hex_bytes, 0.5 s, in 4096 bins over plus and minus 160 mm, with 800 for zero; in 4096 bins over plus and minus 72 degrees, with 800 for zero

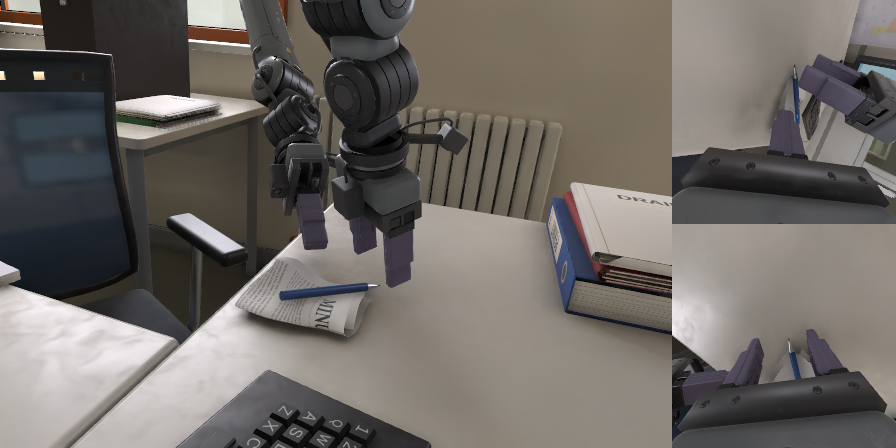R 70 246 537, 17 96 24, 48 14 -87, 62. L -9 248 586, 22 52 -83, 13 -86 -50, 0. Base. Camera 291, 3 36 93, 100 -7 0

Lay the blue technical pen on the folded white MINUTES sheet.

8197F279E7F27FF7FD31F800800800800800800FFF800800800
